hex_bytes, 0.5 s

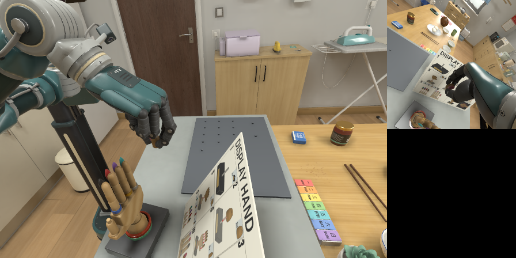R -90 207 290, 3 100 0, 98 -2 -20, 9, tips 16 34 124, 24 58 126, 6 58 125, -10 43 57, -22 42 52. Base. Camera 513, -5 55 83, 100 9 0

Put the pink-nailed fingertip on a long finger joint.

4964177987E4814887FFF7F48077F8800800800800800800800800800800800800800800800
